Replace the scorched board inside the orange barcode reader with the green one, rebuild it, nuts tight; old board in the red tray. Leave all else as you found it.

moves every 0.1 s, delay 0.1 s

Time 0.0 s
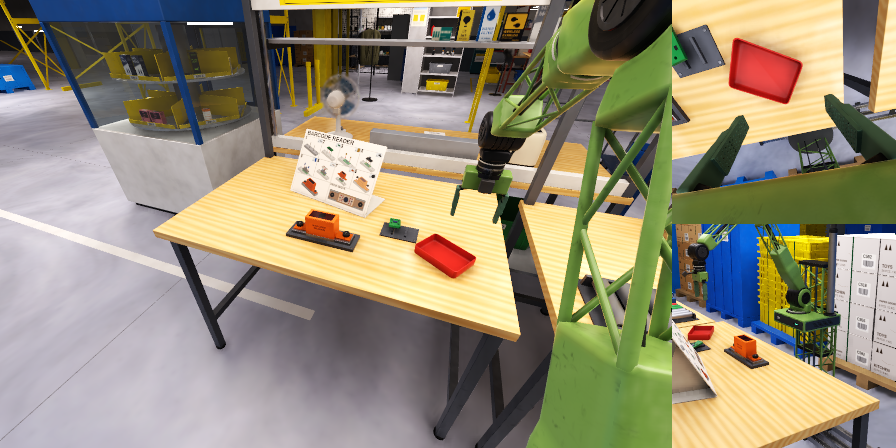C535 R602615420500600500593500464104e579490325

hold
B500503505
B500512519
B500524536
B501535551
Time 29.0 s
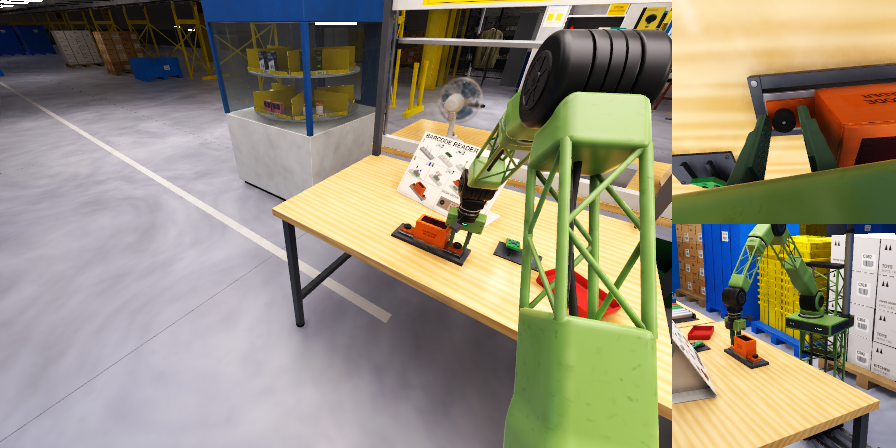C535 R607659436500600500412500548035e587515356

R500500500500525500500
R500500500500536500500
R500500500500539500500
R500500500500539500500
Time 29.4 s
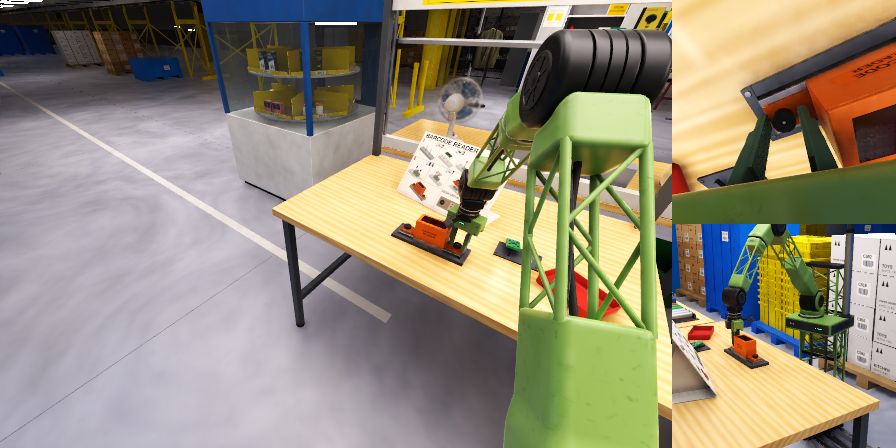C535 R607659436500600500438500579035e587515356

R500500500500539500500
R500500500500539500500
R500500500500540500500
R500500500500540500500
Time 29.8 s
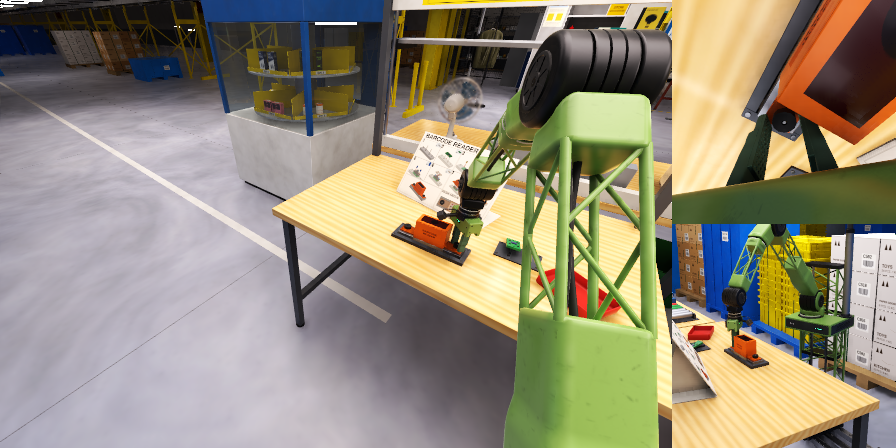C535 R607659436500600500494500600035e587515356

R500500500500539500500
R500500500500539500500
R500500500500539500500
R500500500500539500500
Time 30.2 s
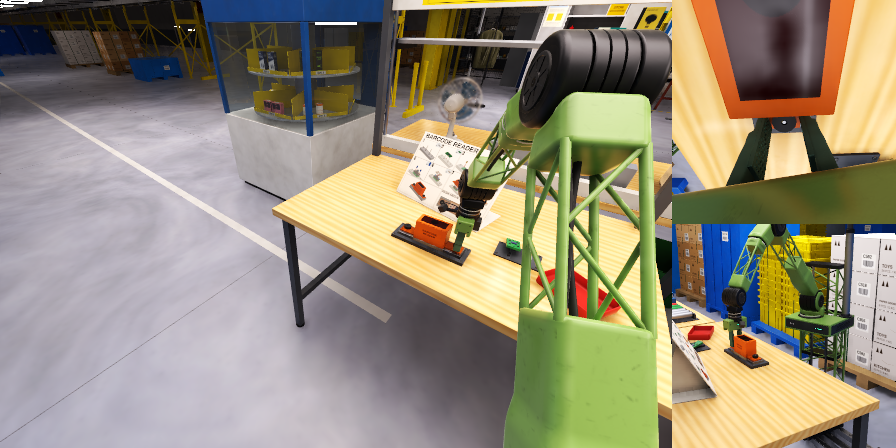C535 R607659436500600500552500586035e587515356

R500500500500540500500
R500500500500540500500
R500500500500539500500
R500500500500539500500
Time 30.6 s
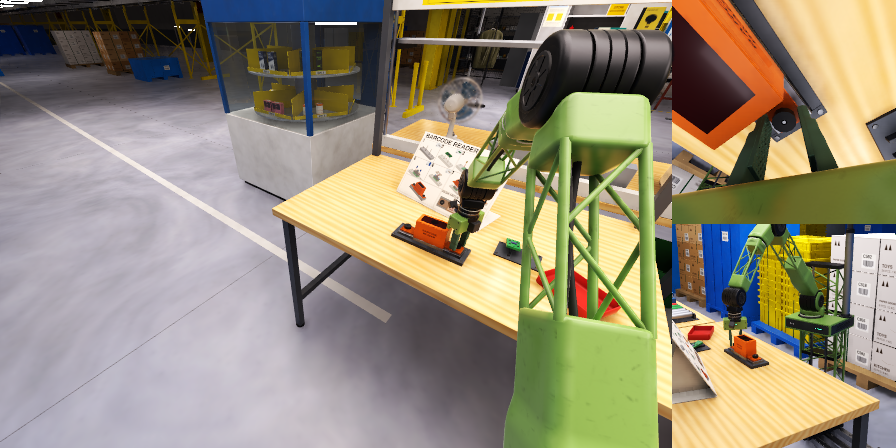C535 R607659436500600500591500541035e587515356

R500500500500540500500
R500500500500540500500
R500500500500539500500
R500500500500539500500
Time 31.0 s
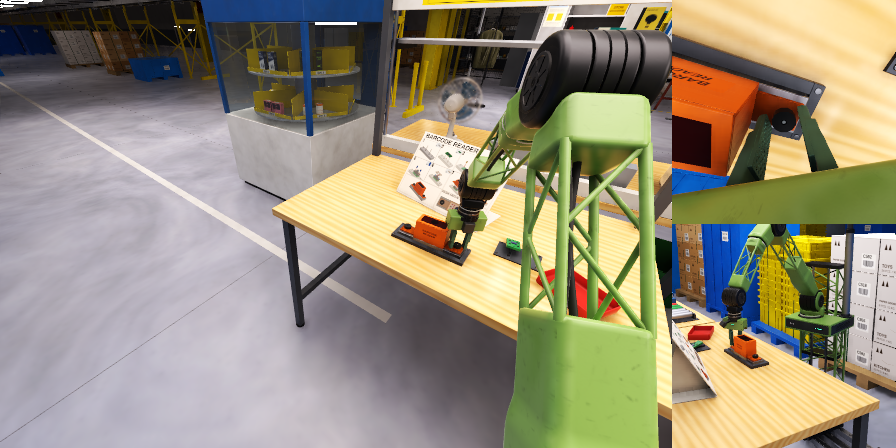C535 R607659436500600500598500482035e587516356

R500500500500539500500
R500500500500539500500
R500500500500540500500
R500500500500540500500
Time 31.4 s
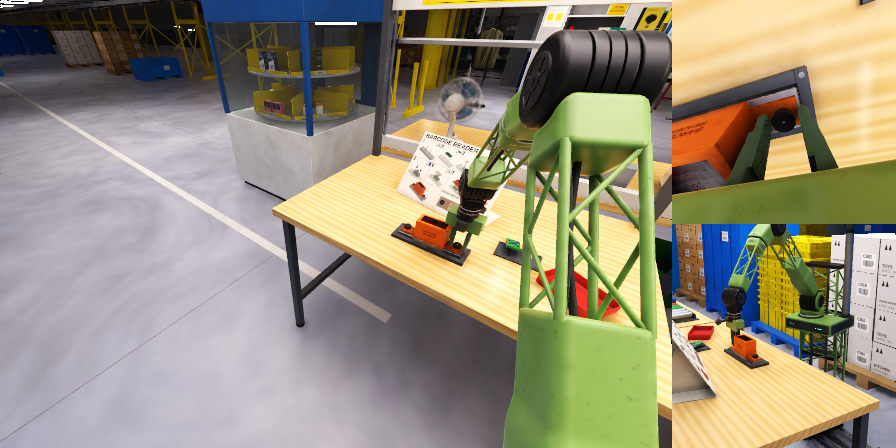C535 R607659436500600500571500429035e587516356

R500500500500539500500
R500500500500539500500
R500500500500539500500
R500500500500539500500
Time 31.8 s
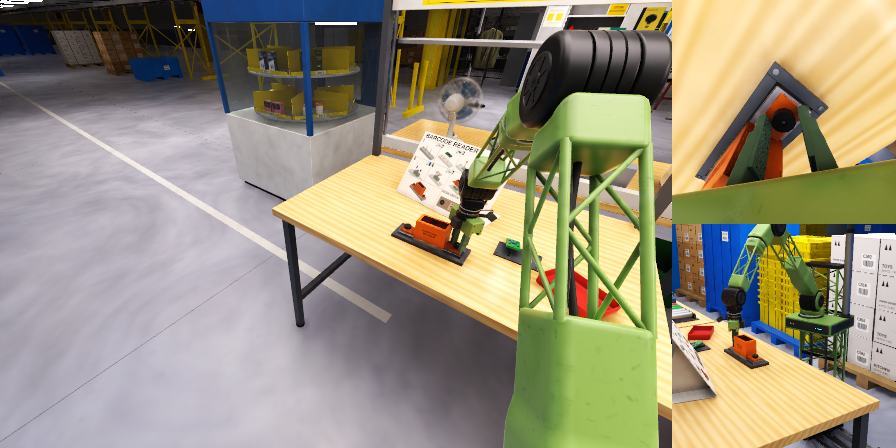C535 R607659436500600500518500402035e587516356

R500500500500540500500
R500500500500540499500
R500500500500539499500
R499500500500539500500
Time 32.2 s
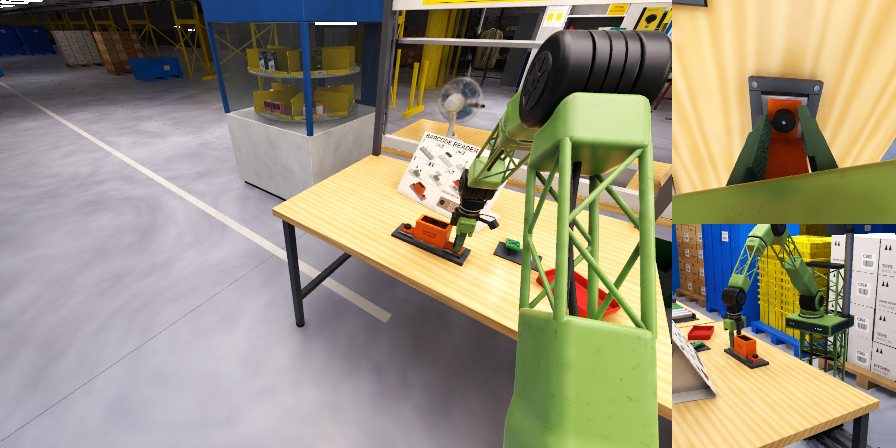C535 R607659436500600500459500409035e587516356

R500500500500539500500
R500500500500539500500
R500500500500539500500
R500500500500536500465
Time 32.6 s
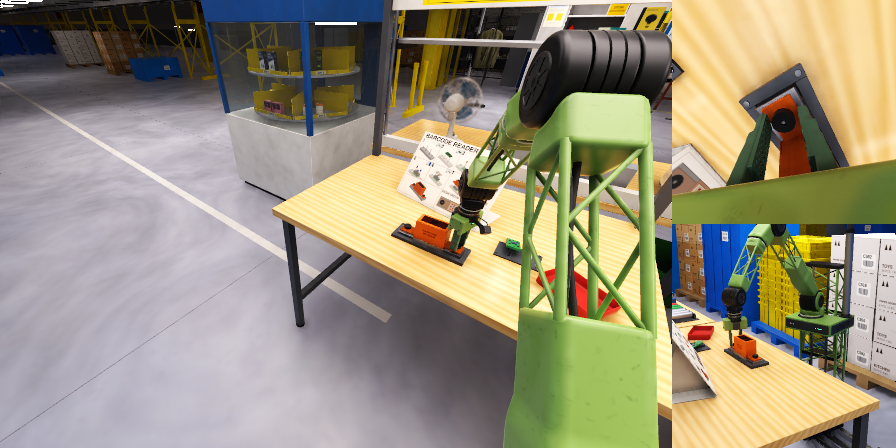C535 R607659436500600500414500448035e587516356

R500500500500521500500
hold
R500500500500501500500
hold
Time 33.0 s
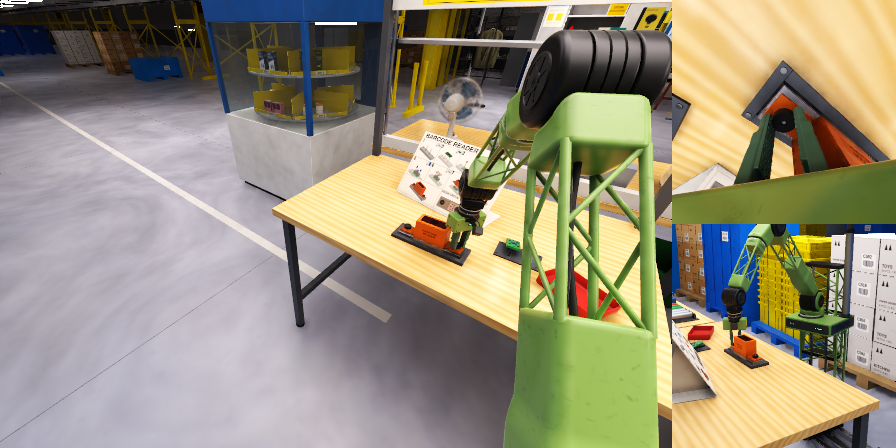C535 R607659436500600500404500472025e587516356

hold
R500500500500496500500
R500500500500481500500
R500500500500467500500
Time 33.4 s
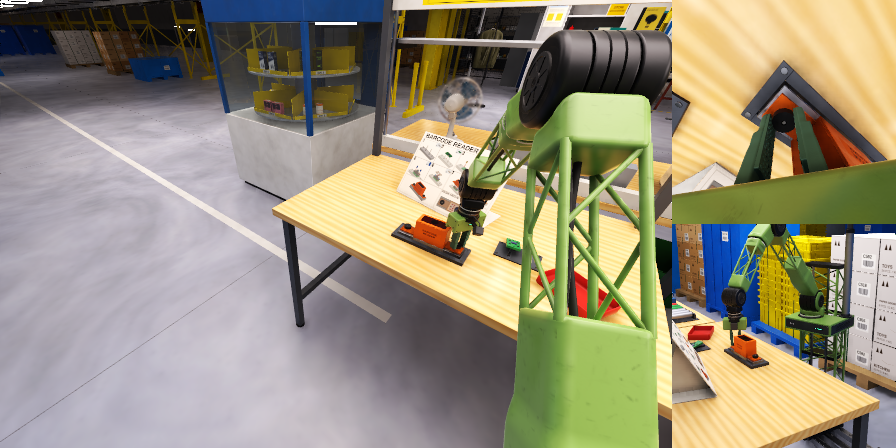C535 R607659436500600500406500467025e587516356

R500500500500462500500
R500500500500461500500
R500500500500461500500
R500500500500460500500
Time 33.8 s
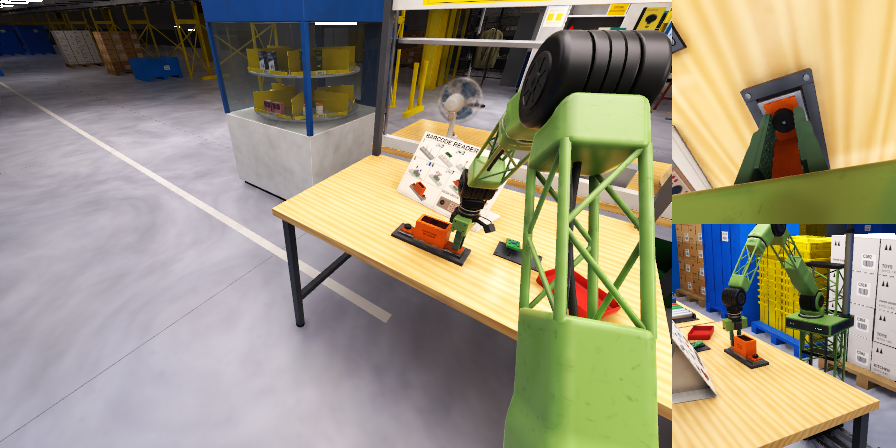C535 R607659436500600500439500420025e587516356

R500500500500460500500
R500500500500461500500
R500500500500461500500
R500500500500460500500
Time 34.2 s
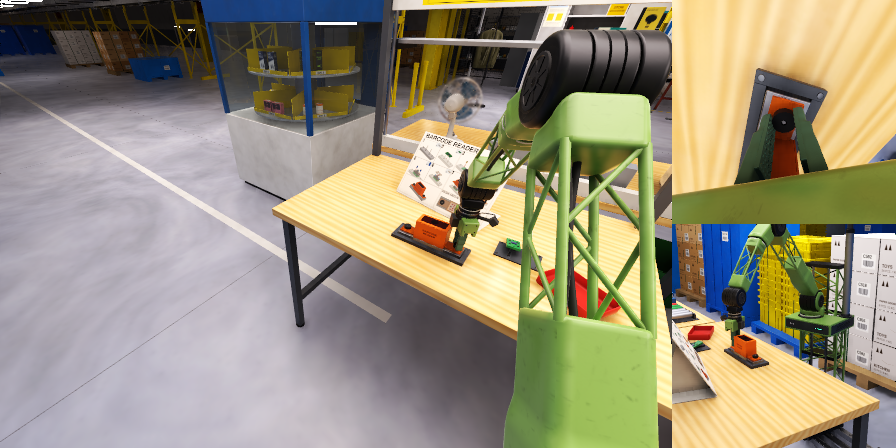C535 R607659436500600500495500400025e587516356

R500500500500460501500
R500500500500461501500
R500500500500461500500
R500500500500460500500
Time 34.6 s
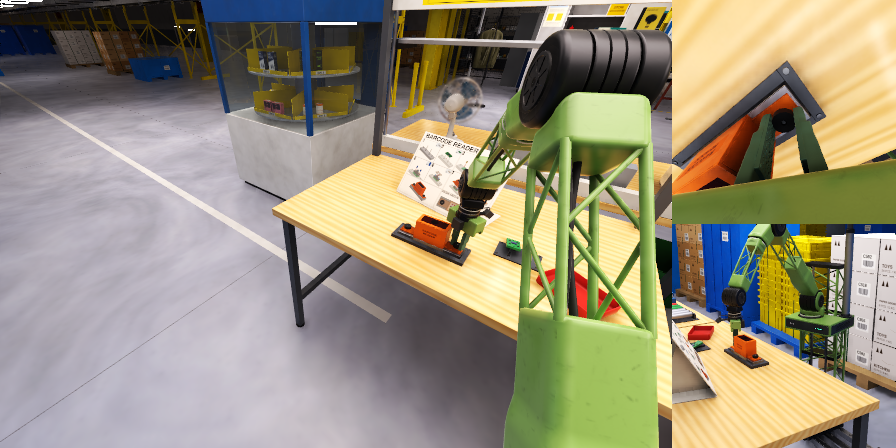C535 R607659436500600500553500415025e587516356

R500500500500460500500
R500500500500461500500
R500500500500461500500
R500500500500461500500
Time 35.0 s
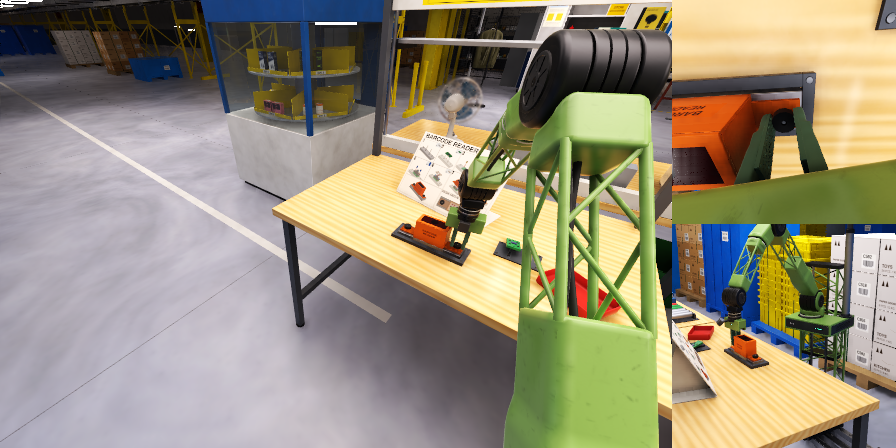C535 R607659436500600500592500460025e587515356

R500500500500460500500
R500500500500460500500
R500500500500461500500
R500500500500461500500
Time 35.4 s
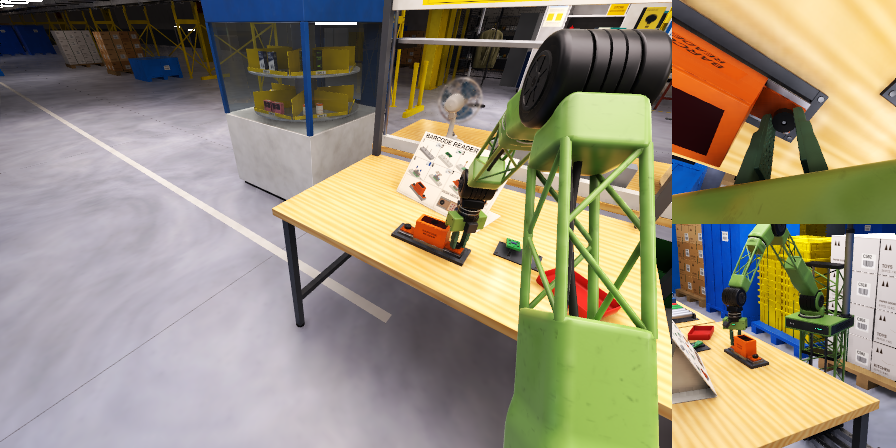C535 R607659436500600500598500520025e587515356

R500500500500460500500
R500500500499460500500
R500500500499461500500
R500500500500461500500
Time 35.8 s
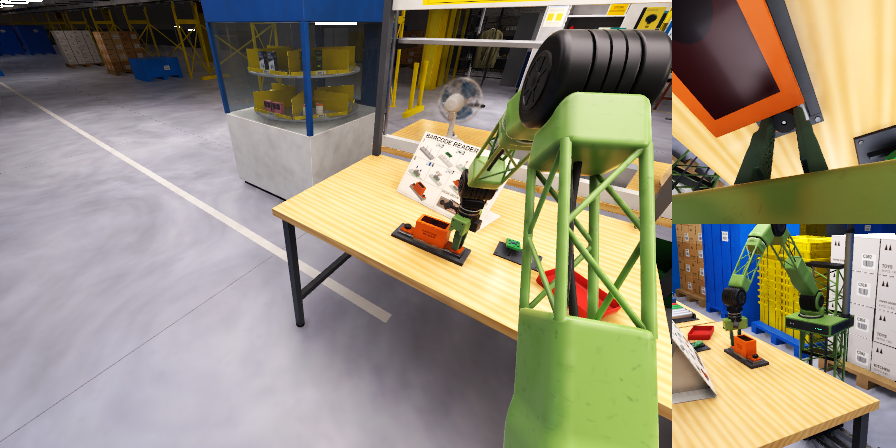C535 R607659436500600500569500572025e587515356

R500500500500460500500
R500500500500460500500
R500500500500461500500
R500500500500461500500
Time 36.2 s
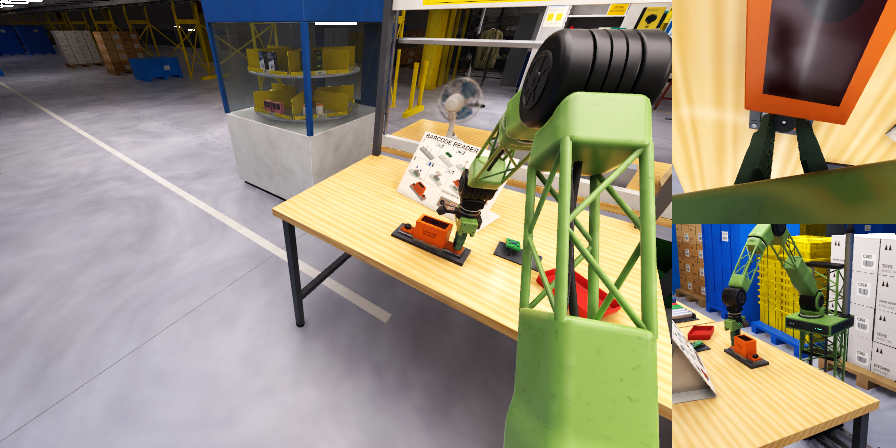C535 R607659436500600500516500599025e587515356

R500500500500460500500
R500500500500460500500
R500500500500461500500
R500500500500461500500
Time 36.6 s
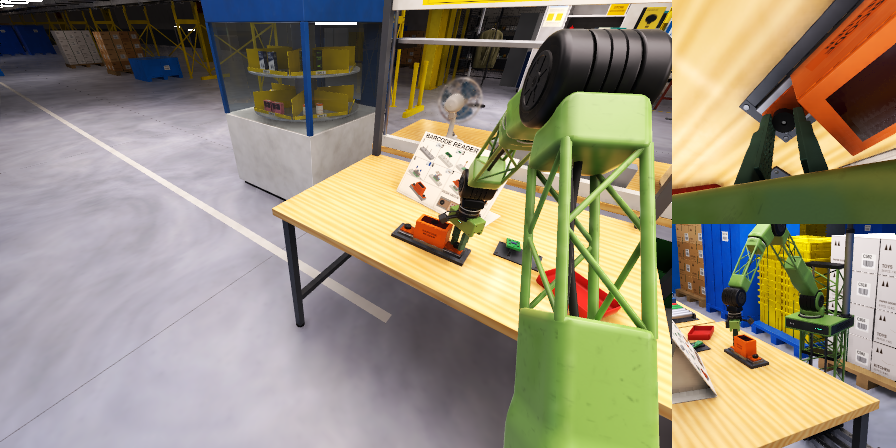C535 R606659436500600500457500590025e587515356

R500500500500461500500
R500500500500461500500
R500500500500473500500
R500500500500489500500
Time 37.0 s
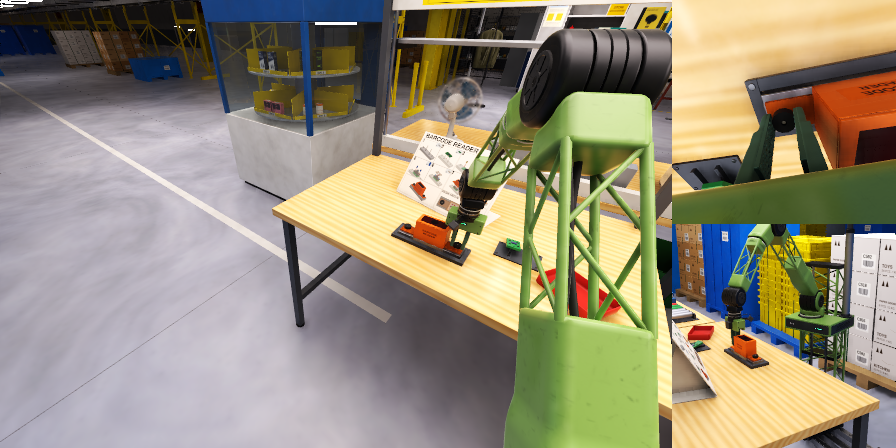C535 R607659436500600500415500553025e587515356

hold
hold
R500500500500500500510
hold
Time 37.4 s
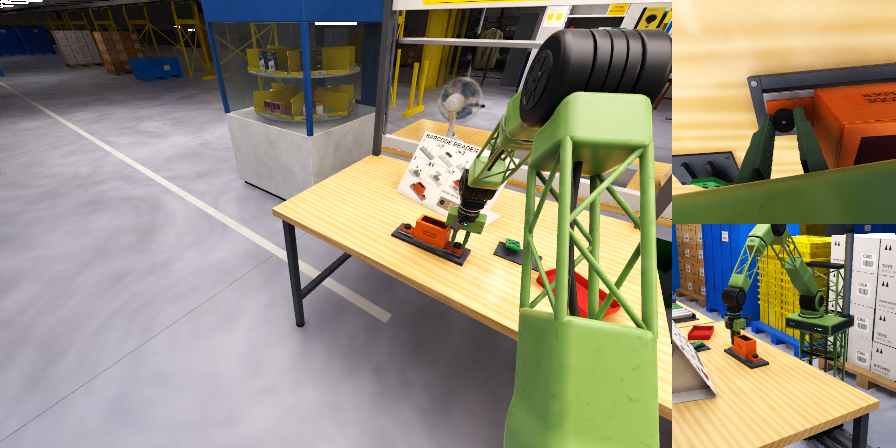C535 R607659436500600500413500548025e587515356

hold
hold
R500500500500505500500
R500500500500520500500
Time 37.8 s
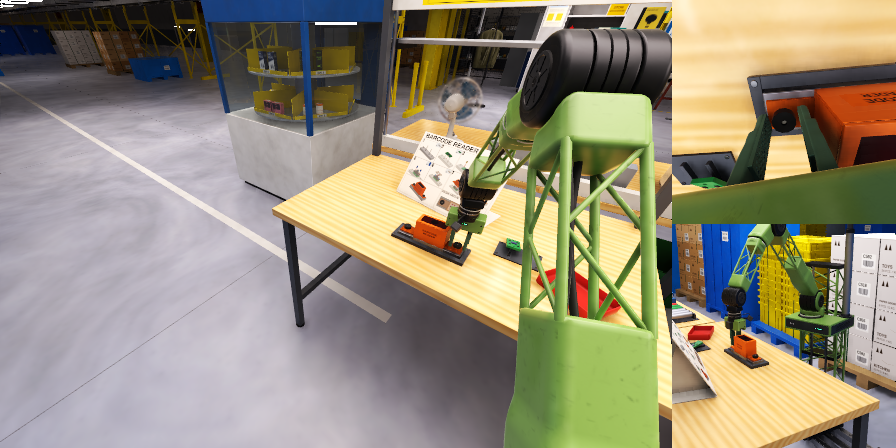C535 R607659436500600500413500549035e587515356

R500500500500533500500
R500500500500538500500
R500500500500539500500
R500500500500540500500
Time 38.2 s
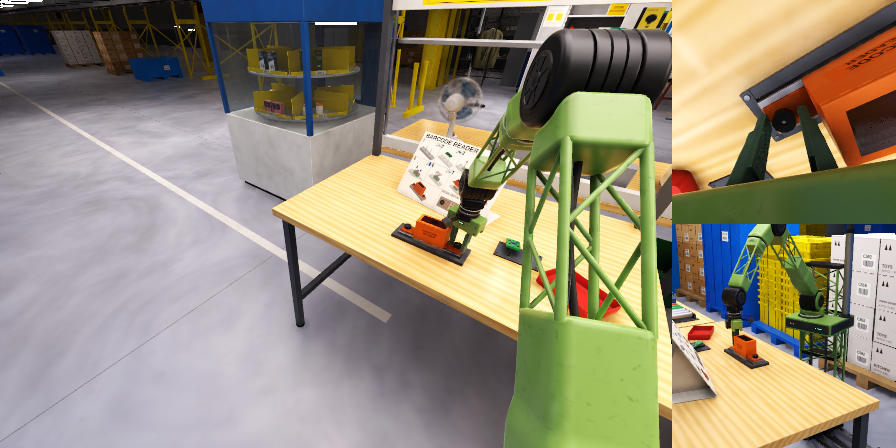C535 R607659436500600500447500585035e587515356

R500500500500540500500
R500500500500539500500
R500500500499539500500
R500500500499539500500
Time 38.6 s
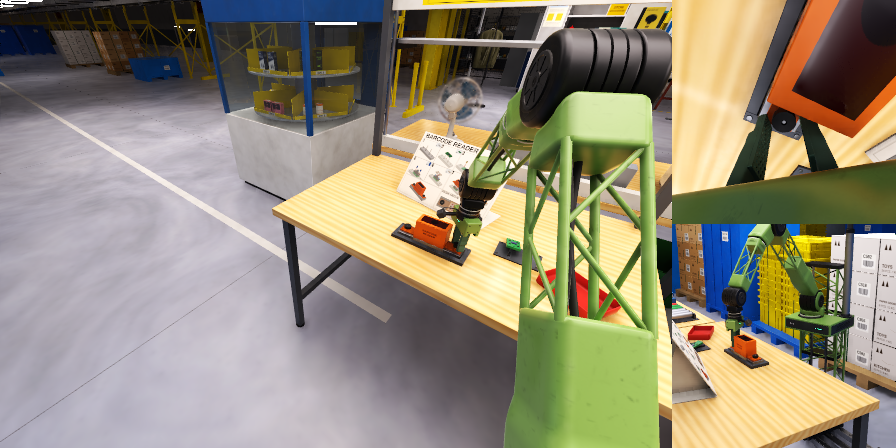C535 R607659436500600500504500600035e587515356

R500500500500540500500
R500500500500540500500
R500500500500539500500
R500501501500539500500
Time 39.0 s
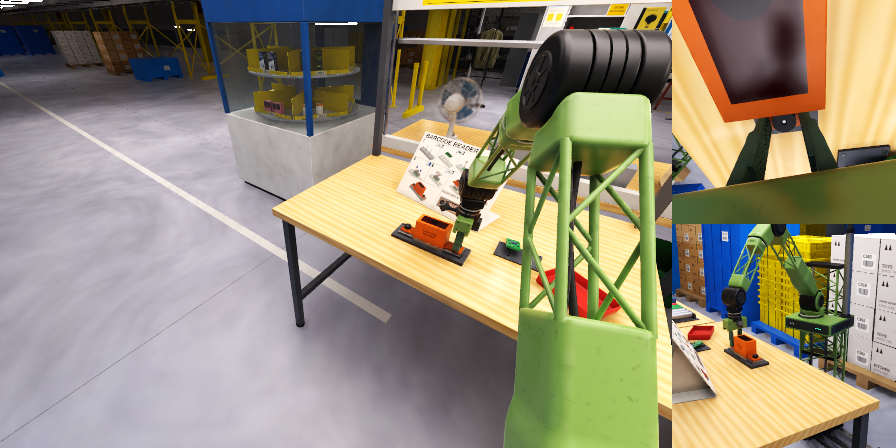C535 R607659436500600500561500580035e587515356

R500500500500539500500
R500500500500539500500
R500500500500540500500
R500500500500540500500
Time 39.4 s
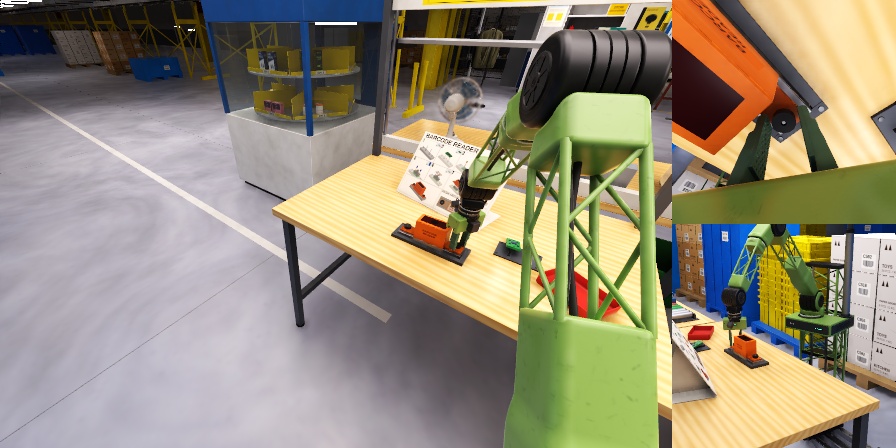C535 R607659436500600500595500531035e587516356

R500500500500539500500
R500499500500539500500
R500500500500539500500
R500500500500540500500
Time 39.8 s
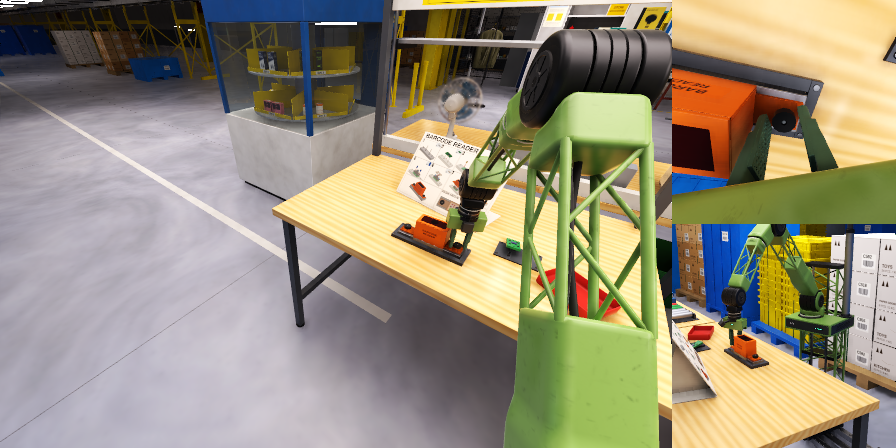C535 R607659436500600500596500472035e587515356

R500500500500540500500
R500500500500539500500
R500500500500539500500
R500500500500539500500
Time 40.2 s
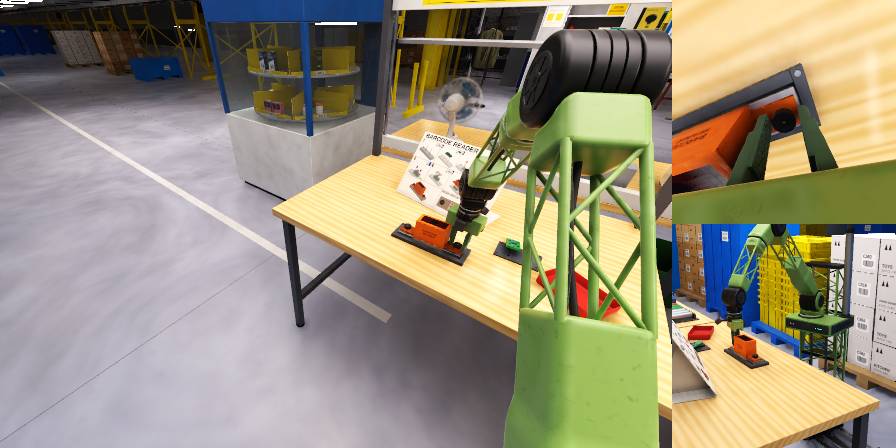C535 R607659436500600500563500422035e587515356

R500500500500539500500
R500500500500540500500
R500500500500540500500
R500500500500539500500
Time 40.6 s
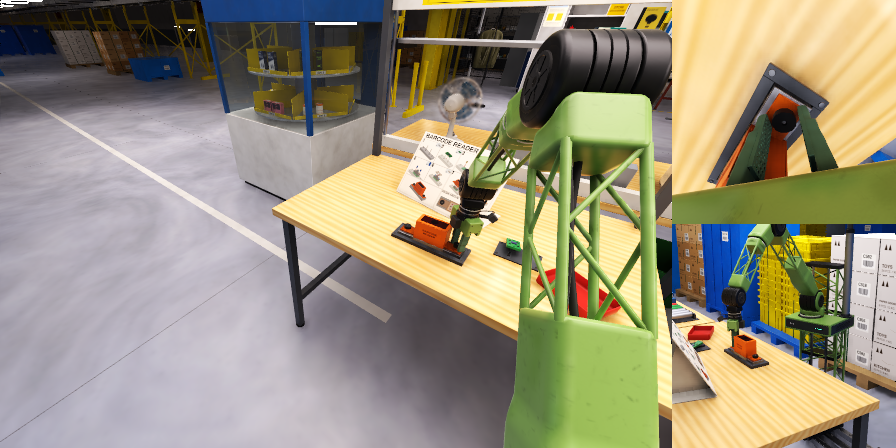C535 R607659436500600500507500400035e587515356

R500501500500539500500
R500500500500539500500
R500500500500540500500
R500500500500540500500
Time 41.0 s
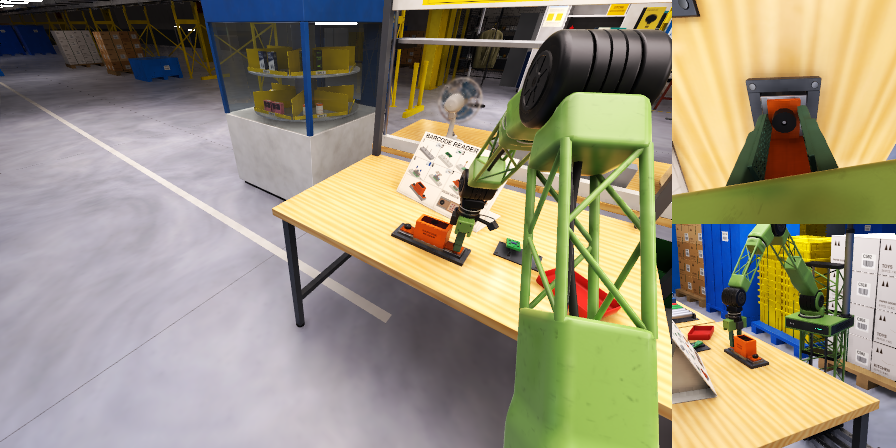C535 R607659436500600500449500414035e587515356

R500500500500539500500
R500500500500539500500
R500500500500538500465
R500500500500526500500
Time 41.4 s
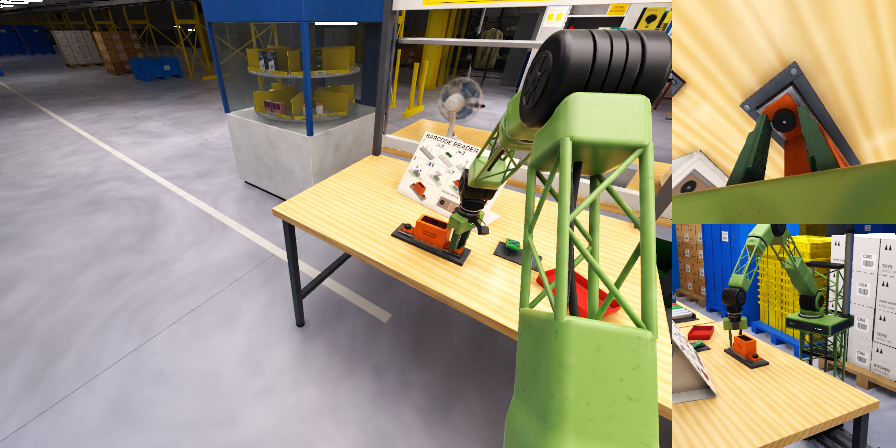C535 R607659436500600500409500458035e587515356

hold
hold
hold
hold
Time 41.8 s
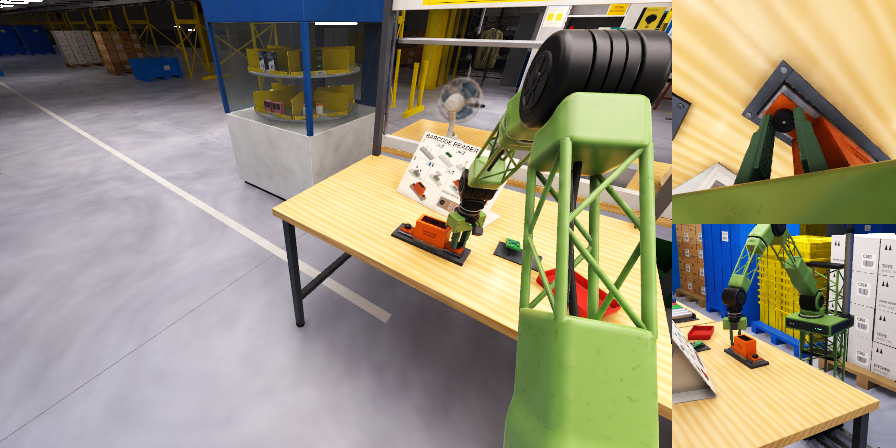C535 R607659436500600500404500472025e587515356

R500500500500499500500
R500500500500486500500
R500500500500470500500
R500500500500462500500
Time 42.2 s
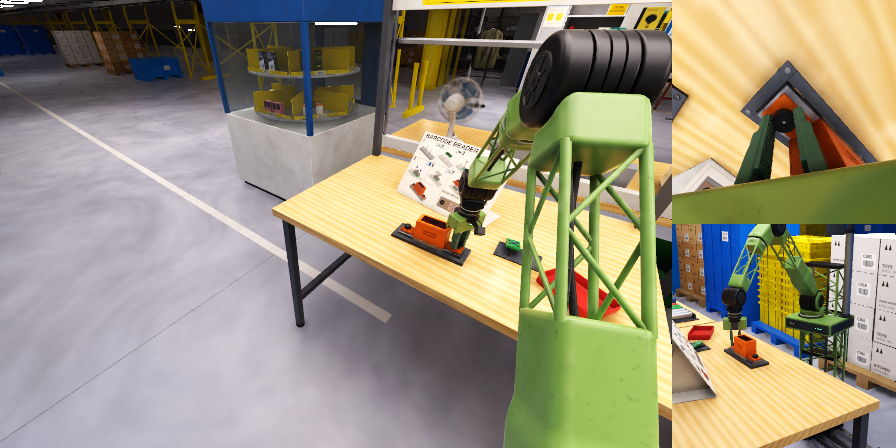C535 R607659436500600500409500458025e587515356

R500500500500460500500
R500500500500460500500
R500500500500460500500
R500500500500460500500
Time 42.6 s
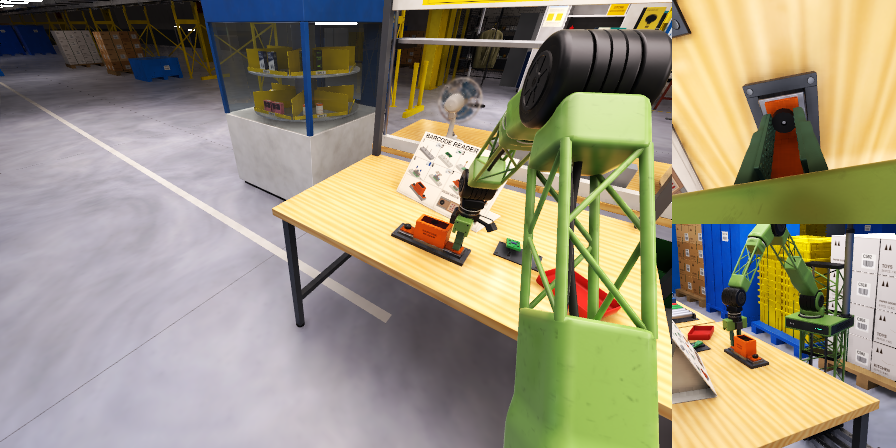C535 R607659436500600500449500414025e587515356

R500500500500460500500
R500500500500460500500
R500500500500460500500
R500500500500460500500
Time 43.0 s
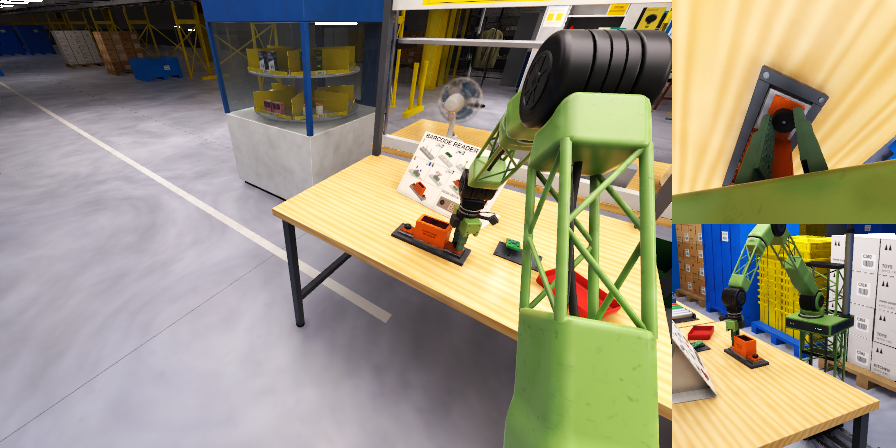C535 R607659436500600500508500400025e587515356

R500500500500460500500
R500500500500460500500
R500500500500460500500
R500499500500459500500
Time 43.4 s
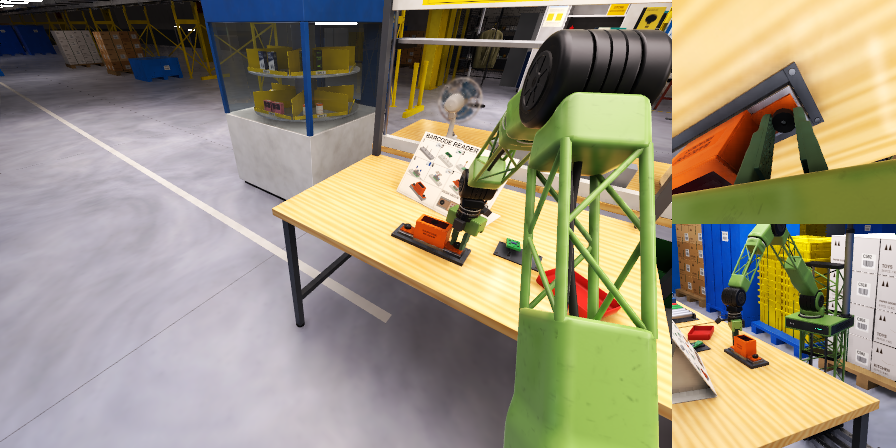C535 R607659436500600500564500423025e587515356

R500500500500459500500
R500500500500460500500
R500500500500460500500
R500500500500460500500
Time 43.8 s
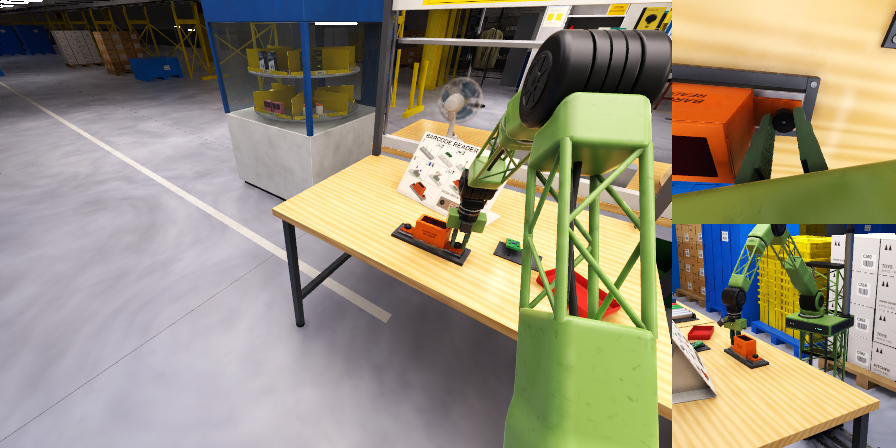C535 R607659436500600500597500475025e587515356

R500500500500460500500
R500500500500460500500
R500500500500460500500
R500499500500460500500
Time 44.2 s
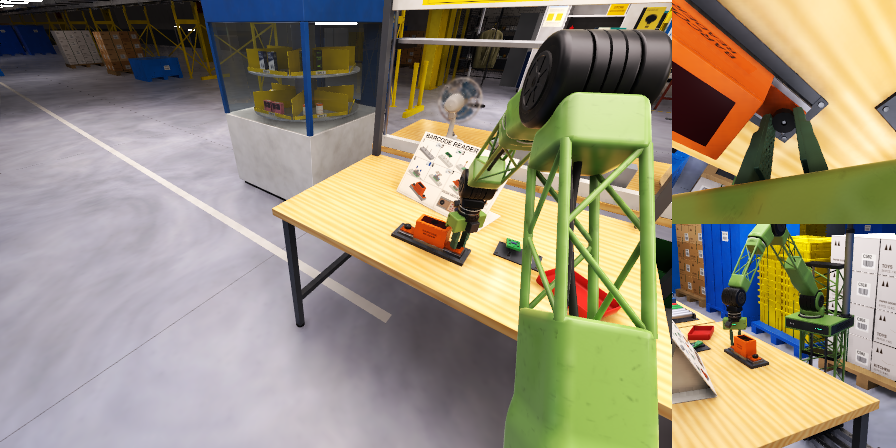C535 R607659436500600500594500535025e587515356

R500499500500460500500
R500500500500460500500
R500501500500460500500
R500500500500460500500
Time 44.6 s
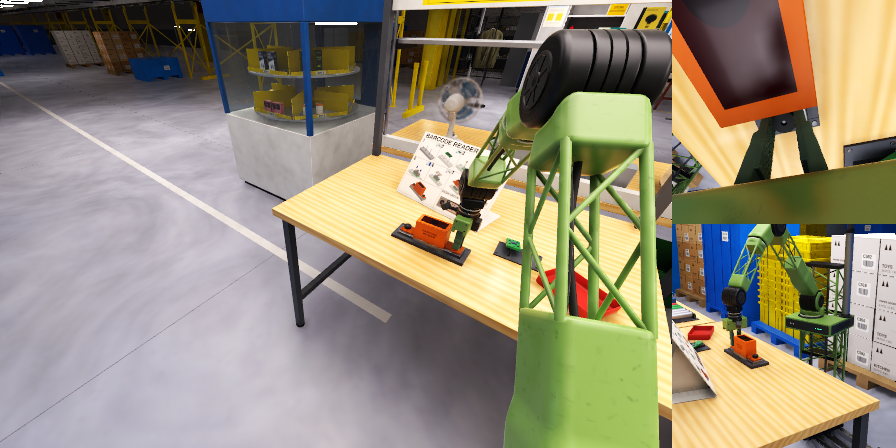C535 R607659436500600500556500583025e587515356

R500499500500460500500
R500499500500460500500
R500498500500460500500
R500498500500461500500
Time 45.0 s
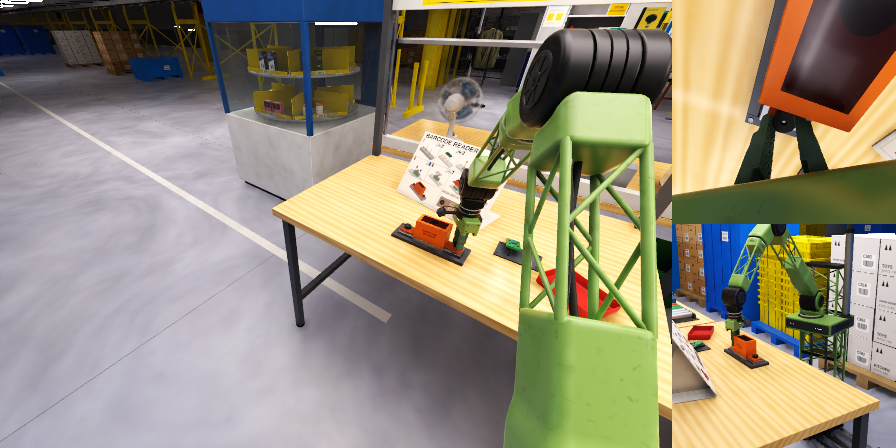C535 R607659436500600500498500600025e587515356

R500499500500474500500
R500500500500490500500
hold
hold
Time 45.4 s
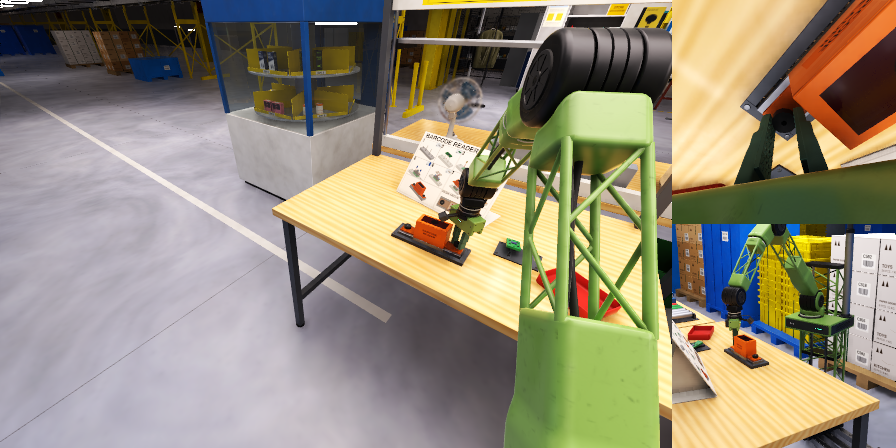C535 R607658436500600500467500595025e587515356

R500495500
R500488500
R500478499500502500500
R501471499500506500500
